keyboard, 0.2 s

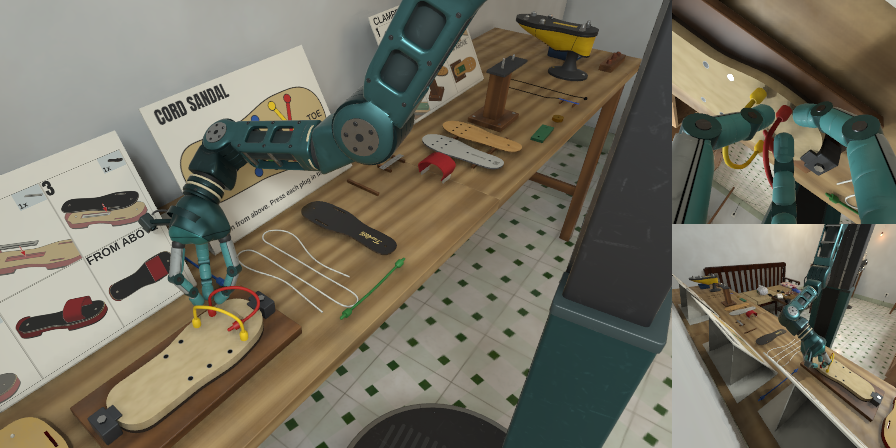R -212 598 581, 6 90 -43, 68 28 68, 19, tips 0 -18 152, 16 9 153, -15 9 152. Base. Camera 669, -1 62 79, 100 1 0

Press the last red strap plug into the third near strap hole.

> a2 r3 w6
